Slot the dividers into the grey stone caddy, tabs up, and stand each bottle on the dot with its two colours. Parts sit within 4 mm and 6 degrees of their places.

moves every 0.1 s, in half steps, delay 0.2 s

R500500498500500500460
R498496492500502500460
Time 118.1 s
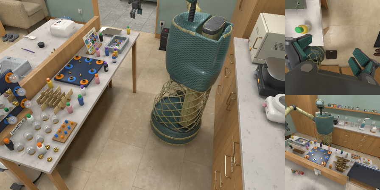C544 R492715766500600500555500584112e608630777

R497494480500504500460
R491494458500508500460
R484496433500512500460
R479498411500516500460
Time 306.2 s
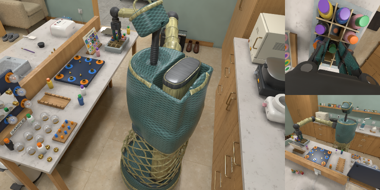C544 R450728677500600500596500473030e568670655

R489444486
R478458472
R462478456
R449496441
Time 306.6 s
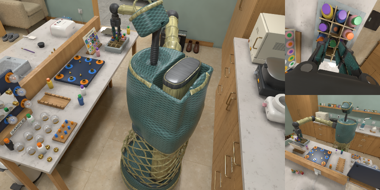C544 R449717675500600500596500473030e566666655

R440500430
R436500423e443492499
R435498421e442492497
R435498424e438492496
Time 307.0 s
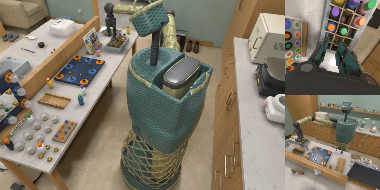C544 R437716662500600500596500473030e556663654

R435498424e437492494
R438500424
R440500427
R448502437501500502500
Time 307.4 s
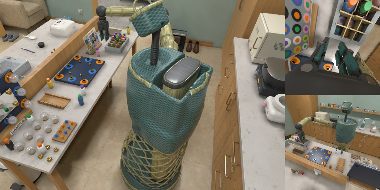C544 R424716646501600500596499473030e542661653

R459510451
R473514465
R484516480
R493514491
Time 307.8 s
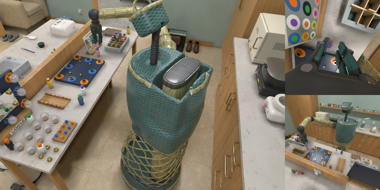C544 R413718634500600501596500473030e532660651

R498508497
R500504500
hold
hold
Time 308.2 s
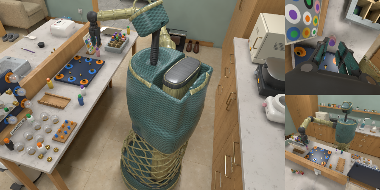C544 R412720632500600500596500473030e531660651

hold
hold
R499512498
R497526500
R497536500499500498500
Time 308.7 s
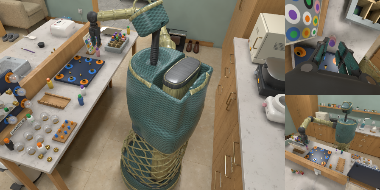C544 R412721632500600500596500473030e531661651

R498538501
R500532500
R500522500
R499510498
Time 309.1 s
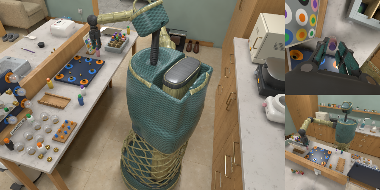C544 R412729632501600500596499473030e530664652

hold
hold
hold
R500498500500500500482
hold
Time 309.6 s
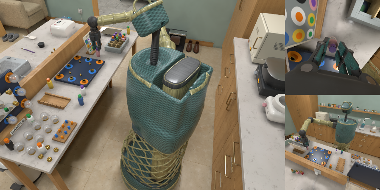C544 R411730632501600500596499473030e530664652

hold
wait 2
R502500499500500500494
R500488497
R500468497e504492499
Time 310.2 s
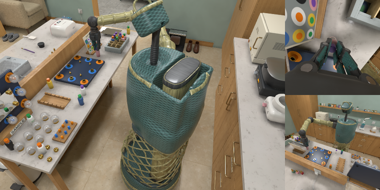C544 R411730632501600500596499473017e530664652

R499442498e503486498
R500420500
R504408502500500500500
R512402509
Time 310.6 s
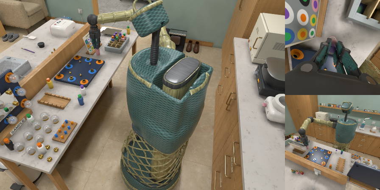C544 R412722632500600500596500473017e530661651

R529414523
R547432540
R563458554
R576482564
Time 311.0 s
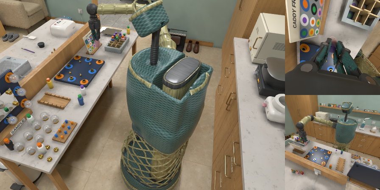C544 R416703636500600500596500473017e537654650

R581496571e581518512
R583500572500500500500e583524511
R581500571e582520507
R582500568e575522505
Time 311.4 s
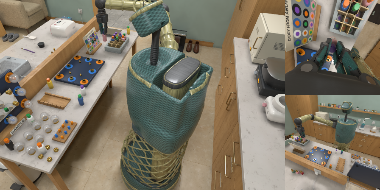C544 R432699650500600499596500473017e554657653

R580498566
R575498563
R565502556
R552508543
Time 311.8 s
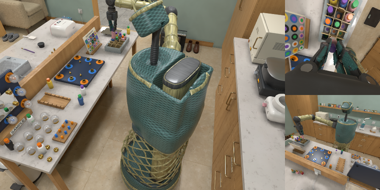C544 R450699665499600499596500473017e570661653

R536514530
R521520517
R508520507
R501518502
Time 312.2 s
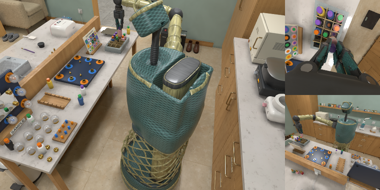C544 R460702674500600499596500473017e577664653

R499512498
R500504497501500502500
hold
hold
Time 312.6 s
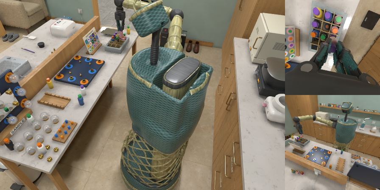C544 R460705674500600500596500473017e578665653

R499498498
R499506498
R498518497
R498530497
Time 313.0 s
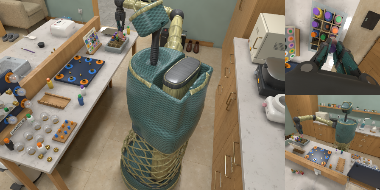C544 R460705674499600500596501473017e578665653

R499536498
R500540500
R500540500
R499540498
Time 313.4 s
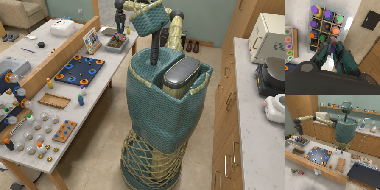C544 R460712674499600500596501473017e579667653

R499542498
R500542497e502522503
R499538498
R499530498
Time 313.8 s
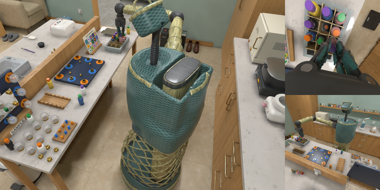C544 R460722674499600500596501473017e579671654

R499518498
R500508497
hold
hold
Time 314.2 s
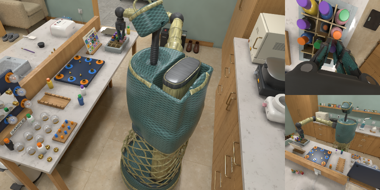C544 R460727674499600500596501473017e579672654

R500502500499500498513
hold
hold
hold
